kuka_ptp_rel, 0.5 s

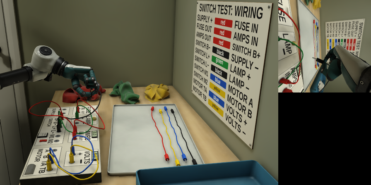R joints -3 52 102 -3 -62 14, 448 -594 163, 1 -72 -69, 99 -8 11, 0, tips 17 37 106, 19 52 108, 7 45 63, -10 43 56, -22 42 51. Torso joints 348. Base. Camera -113 -1430 503, 65 69 -31, 73 -69 0

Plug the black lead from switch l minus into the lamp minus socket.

PTP_REL {A1 -5.41, A2 -3.50, A3 0.55, A4 -5.61, A5 7.30, A6 -8.76}
GRIP(0.3)
